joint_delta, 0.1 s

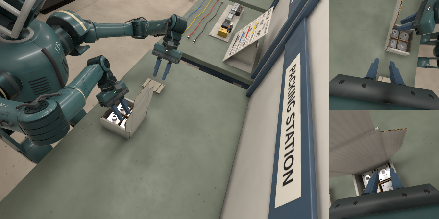R joints 111 5 -98 112 -103 94 121, 403 23 101, 55 -14 -83, -26 -97 0, 31. L joints 80 50 -50 92 -72 103 -45, 467 217 185, -2 -49 -87, -100 4 0, 30. Torso joints 254. Base. Camera 630 -414 747, -11 64 -76, 92 35 16

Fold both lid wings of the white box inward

R519584528579492448365500 L511466491516502492530500 B500500500
